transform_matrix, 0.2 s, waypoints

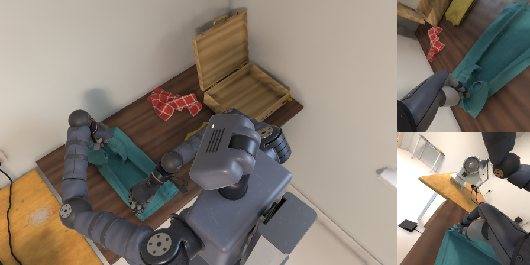R 329 127 50, 4 37 -93, 9 92 37, 0, tips 16 42 125, 23 52 126, 7 51 126, -12 47 122, -28 49 109. L 620 73 106, 23 31 -92, 15 92 35, 0, tips 12 -51 122, 21 -46 124, 2 -54 128, -13 -47 122, -28 -49 109. Base. Camera -130 365 1266, 36 -44 -82, -73 -68 4
right matrix: -0.995 0.092 0.037 0.329 0.099 0.923 0.371 0.127 0.000 0.373 -0.928 0.050; gripper: 0.000; thumb: 0.016 0.042 0.125; index: 0.023 0.052 0.126; middle: 0.007 0.051 0.126; ring: -0.012 0.047 0.122; little: -0.028 0.049 0.109
left matrix: -0.962 0.155 0.227 0.620 0.222 0.925 0.309 0.073 -0.162 0.348 -0.923 0.106; gripper: 0.000; thumb: 0.012 -0.051 0.122; index: 0.021 -0.046 0.124; middle: 0.002 -0.054 0.128; ring: -0.013 -0.047 0.122; little: -0.028 -0.049 0.109
base: 0.000 0.000 0.000

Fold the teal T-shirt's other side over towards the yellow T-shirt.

right matrix: -0.995 0.092 0.037 0.328 0.099 0.906 0.412 0.121 0.004 0.414 -0.910 0.048; thumb: 0.021 0.081 0.102; index: 0.018 0.028 0.115; middle: 0.005 0.038 0.119; ring: -0.012 0.048 0.122; little: -0.027 0.049 0.109
left matrix: -0.945 0.208 0.251 0.618 0.290 0.890 0.351 0.056 -0.150 0.405 -0.902 0.101; thumb: 0.020 -0.082 0.103; index: 0.019 -0.028 0.115; middle: 0.005 -0.038 0.119; ring: -0.013 -0.048 0.122; little: -0.027 -0.049 0.109
